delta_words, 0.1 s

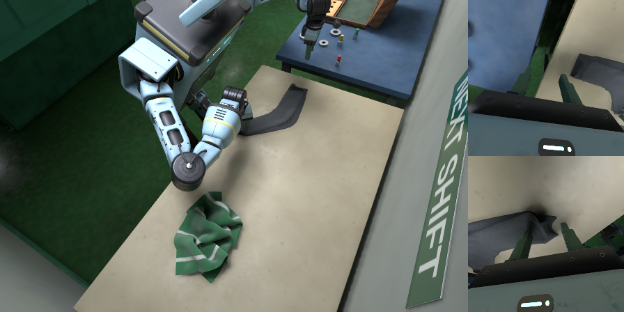R -23 890 755, 4 98 21, -98 9 -19, 58. L 289 786 1075, 0 100 0, -37 1 -93, 55. Base. Camera 1730, -4 82 57, 100 5 0

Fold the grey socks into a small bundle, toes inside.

R down 6 tipright 1 L right 0 B500500500
